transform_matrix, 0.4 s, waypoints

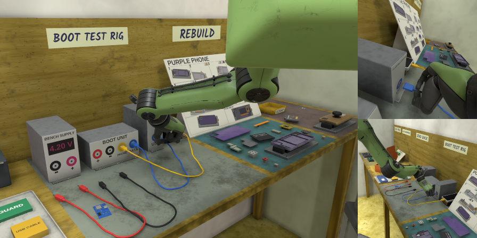R 327 -581 38, 26 -26 -93, -66 -75 3, 0, tips 18 36 106, 20 51 108, 7 44 66, -10 42 59. Base. Camera 123 302 426, 17 -93 -32, -98 -18 0
matrix: 0.704 -0.662 0.257 0.327 -0.608 -0.749 -0.265 -0.581 0.368 0.030 -0.929 0.038; gripper: 0.000; thumb: 0.018 0.036 0.106; index: 0.020 0.051 0.108; middle: 0.007 0.044 0.066; ring: -0.010 0.042 0.059
base: 0.000 0.000 0.000

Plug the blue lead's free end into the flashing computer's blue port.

matrix: 0.704 -0.662 0.257 0.329 -0.607 -0.749 -0.267 -0.584 0.369 0.032 -0.929 0.039; thumb: 0.018 0.039 0.105; index: 0.020 0.048 0.106
